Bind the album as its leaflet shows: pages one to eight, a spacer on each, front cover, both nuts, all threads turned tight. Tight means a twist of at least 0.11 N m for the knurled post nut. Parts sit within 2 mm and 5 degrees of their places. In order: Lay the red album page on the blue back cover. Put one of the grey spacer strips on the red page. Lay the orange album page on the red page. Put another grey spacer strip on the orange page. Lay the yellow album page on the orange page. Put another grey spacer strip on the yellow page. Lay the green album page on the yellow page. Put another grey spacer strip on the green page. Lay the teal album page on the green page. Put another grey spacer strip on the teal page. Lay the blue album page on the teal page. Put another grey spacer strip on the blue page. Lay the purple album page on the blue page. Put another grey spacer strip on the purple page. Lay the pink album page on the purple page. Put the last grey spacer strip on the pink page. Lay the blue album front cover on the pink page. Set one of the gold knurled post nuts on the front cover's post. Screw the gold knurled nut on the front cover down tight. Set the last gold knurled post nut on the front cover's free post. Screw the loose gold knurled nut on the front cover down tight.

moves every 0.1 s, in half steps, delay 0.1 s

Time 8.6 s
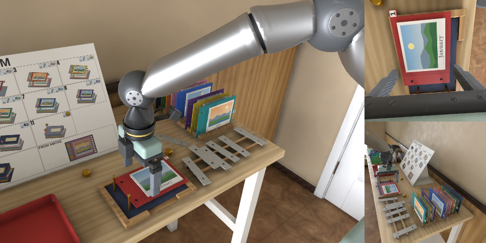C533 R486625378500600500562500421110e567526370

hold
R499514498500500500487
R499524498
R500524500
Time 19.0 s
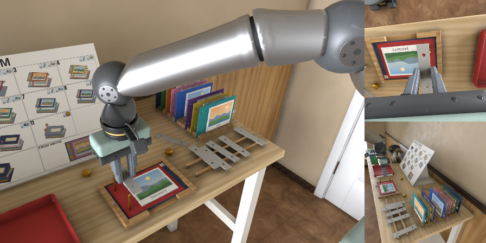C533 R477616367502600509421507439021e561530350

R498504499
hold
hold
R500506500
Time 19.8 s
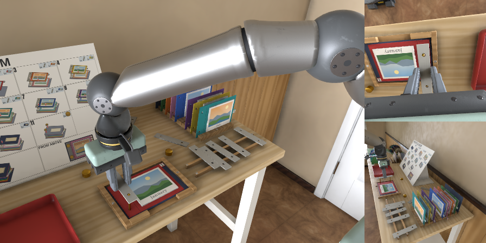C533 R476620366501600509421506439021e560531350

R500512500
R500506500
hold
hold
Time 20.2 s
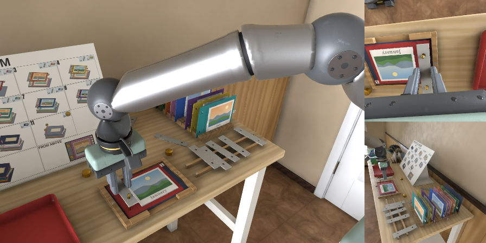C533 R476622366501600509421506439021e560532350

R501516502494498502500
R501532502488498503500
R501536502488500501500
R499530498490500501500
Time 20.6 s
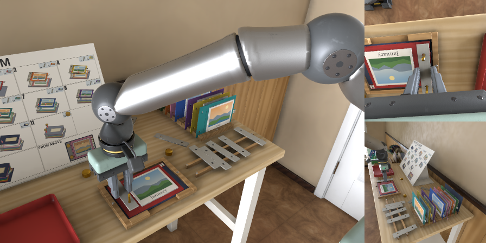C533 R477627367500600502421502439021e559533353

R499518498
R500506500
hold
hold
R500500500500500500510
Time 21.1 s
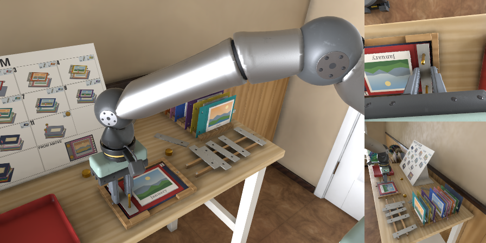C533 R476629366500600500421500438021e558534354

R500500500500500500507
hold
hold
R500488500
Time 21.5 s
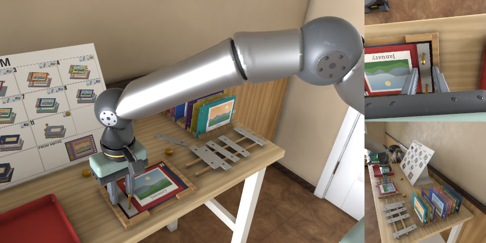C533 R476629366500600500421500438028e558534354

R500466500
R504440507501498502500
R508420521501492504500
R515418544502484506500
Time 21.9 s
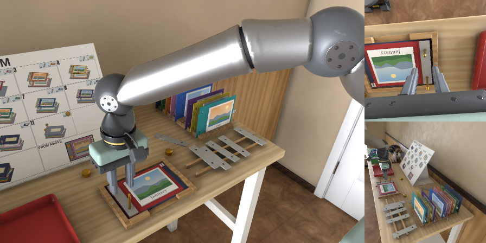C533 R477617369498600500423499436028e563528355

R523438570501474510500
R530456589502466514500
R532466595503464516500
R532474595504464515500
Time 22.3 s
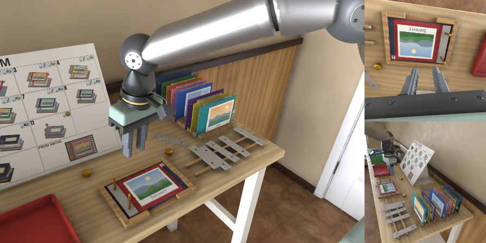C533 R484605389486599500444493418028e573517364

R532480597504462515500e545470547
R532482597503462516500e544476550
R532482597503462516500
R535484598503462516500
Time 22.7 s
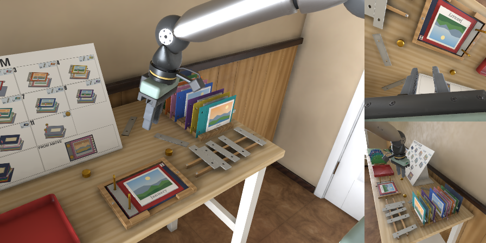C533 R492601411475597497471490405028e583512376

R534484596503462518500
R534484596503462518500
R532484597503462516500
R532484597503462516500
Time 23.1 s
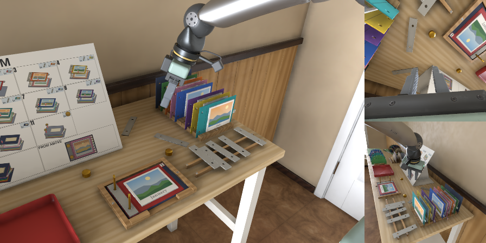C533 R499598430465593491497490401028e592512391

R534484596505462517500
R536484596505462517500
R536486596503462516500
R536490596503462516500
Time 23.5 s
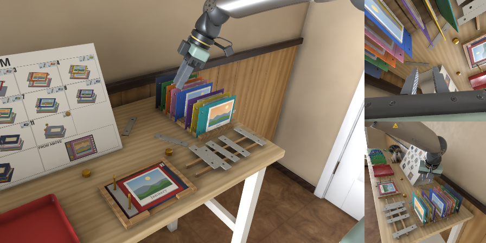C533 R507594451457589482527494404028e599518406

R536494596503462518500
R534502594503462518500
R533514592503464516500
R526526574503470512500
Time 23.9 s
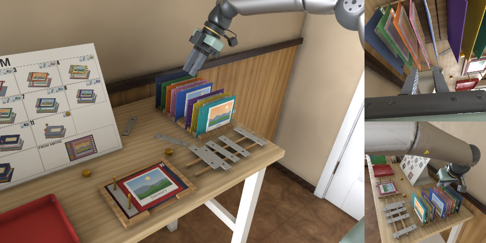C533 R515595472453584471554501416028e603534422

R512534542502480508500
R501528518502490506500
R500514506
hold
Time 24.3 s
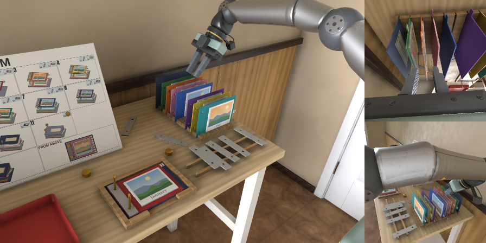C533 R517600478452582468562505422028e601544427

hold
hold
R492512494500500500485
R485526490
R480534487
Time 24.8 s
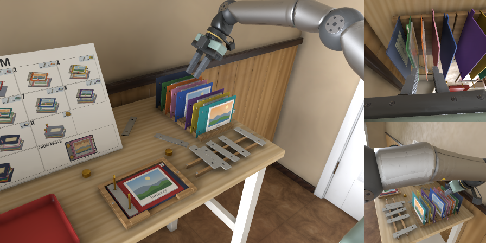C533 R515602477452582468562505422013e601544427

R480534487
R482532487
R486526489
R492514494
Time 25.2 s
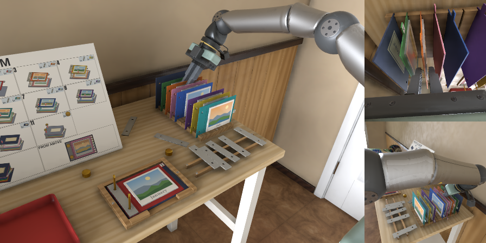C533 R511609475452582468562505422013e599546427

hold
hold
hold
R500500500500500500487
hold
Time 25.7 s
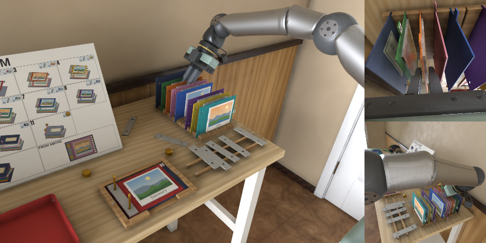C533 R511611474452582468562505422013e599547427

hold
hold
R498488501
R500466500
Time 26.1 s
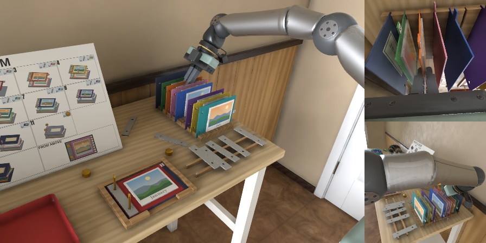C533 R511610474453582467562504422004e598547427

R502436499
R503412497
R503398495
R503394495500500500500
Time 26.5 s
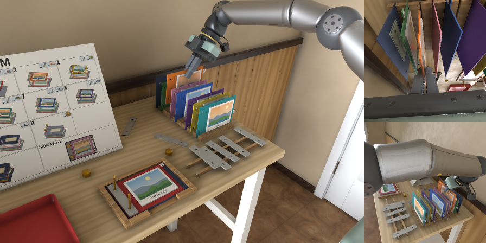C533 R511595473452582468562505421004e599541424

R500396487498500499500
R495402470494500495500
R488426443489500491500
R482456416483500486500
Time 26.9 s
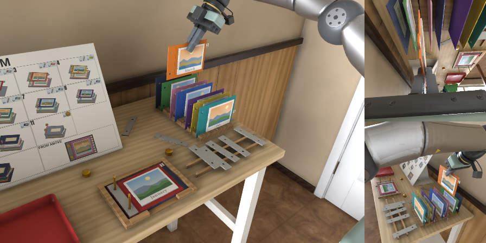C533 R511572468454582466561502421004e595537420

R477486400479500485500
R475510395477500484500
R476526397478500483500
R477534398478500483500
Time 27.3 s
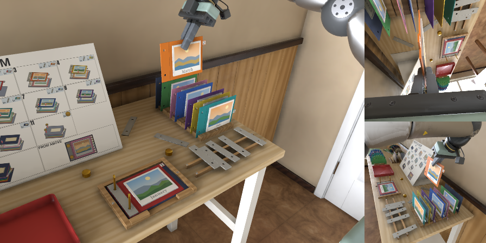C533 R505571447464580453560482422004e594530413

R479536400478500483500
R478538402478500483500
R477536400478498483500
R477536400478498483500
